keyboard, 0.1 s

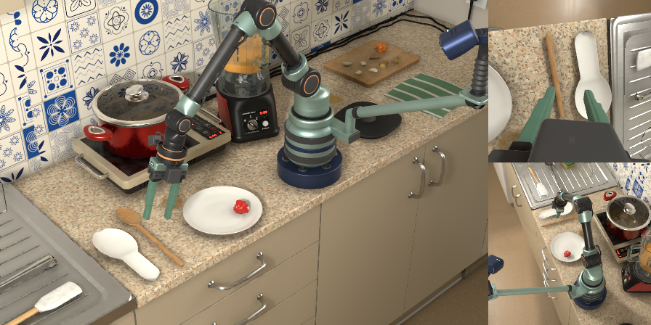R -219 1162 1499, -25 94 -21, -85 -32 -42, 42. Camera 1265, -1 56 83, 100 2 0

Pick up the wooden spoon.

> a3 f19 w1 i4 q4 l4
